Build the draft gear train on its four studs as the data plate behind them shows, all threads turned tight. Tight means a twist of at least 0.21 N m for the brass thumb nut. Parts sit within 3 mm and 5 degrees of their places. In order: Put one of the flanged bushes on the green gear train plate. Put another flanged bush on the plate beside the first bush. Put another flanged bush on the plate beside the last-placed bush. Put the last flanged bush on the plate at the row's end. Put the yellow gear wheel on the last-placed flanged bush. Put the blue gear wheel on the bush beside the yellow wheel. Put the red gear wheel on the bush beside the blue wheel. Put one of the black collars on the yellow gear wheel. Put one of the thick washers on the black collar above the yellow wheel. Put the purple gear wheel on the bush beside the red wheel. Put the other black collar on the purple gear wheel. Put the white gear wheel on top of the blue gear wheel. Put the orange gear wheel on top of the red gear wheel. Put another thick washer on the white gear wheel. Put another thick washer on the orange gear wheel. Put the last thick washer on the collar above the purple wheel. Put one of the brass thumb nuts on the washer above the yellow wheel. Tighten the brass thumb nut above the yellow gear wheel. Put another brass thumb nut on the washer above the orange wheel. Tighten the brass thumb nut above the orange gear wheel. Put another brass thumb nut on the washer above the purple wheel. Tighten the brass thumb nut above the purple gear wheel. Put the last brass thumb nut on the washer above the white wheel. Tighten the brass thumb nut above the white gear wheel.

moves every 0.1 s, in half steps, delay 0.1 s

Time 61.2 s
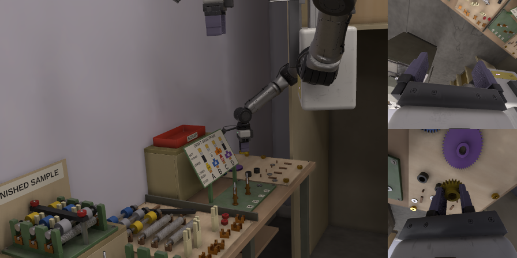C513 R552661786500600500491500600029e617570805 L513508557500600500517500599094e585485525

R515496386
R508496385
R504498386
R496498385e474558476
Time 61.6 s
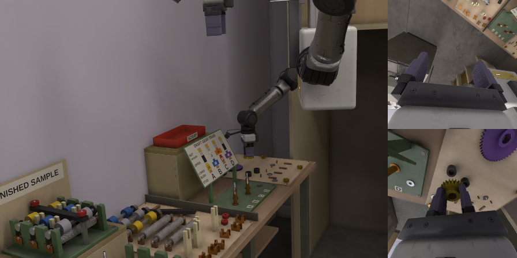C513 R554661763500600500491500600029e615578802 L513508557500600500517500599094e585485525

R492498386e466564469
R484496387
R480496388
R474496387
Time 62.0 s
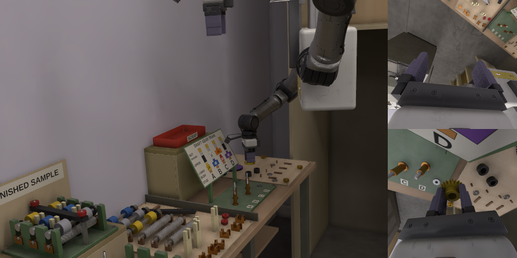C513 R551660739500600500491500600029e608592794 L513508557500600500517500598094e585485525

R467498390
R461498393
R459498393
R455496394
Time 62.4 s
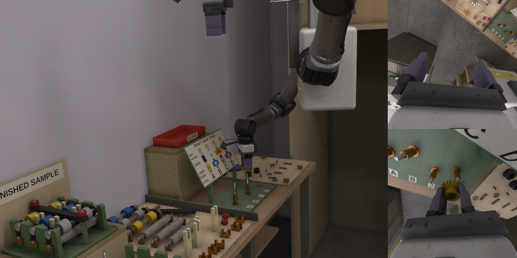C513 R544660717500600500491500600029e596607780 L513508557500600500517500599094e585485525

R453496394
R451498395e430538415
R454500396
R457504406
